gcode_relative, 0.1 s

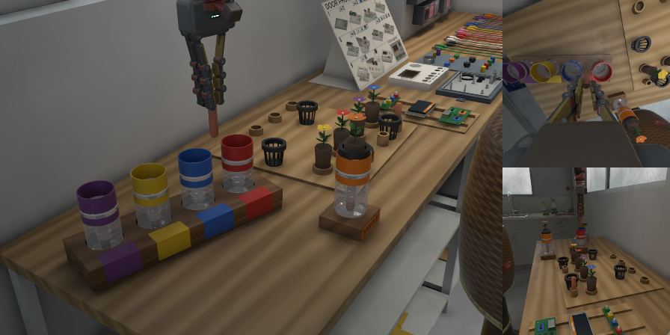R 517 430 259, 0 -1 -100, 6 -100 1, 16. Base. Camera -304 927 614, 72 -51 -47, -59 -81 -3

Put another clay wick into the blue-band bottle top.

G91 G1 X0.0 Y14.7 Z-6.3 A0.5 B0.0 C-0.4 S12.6
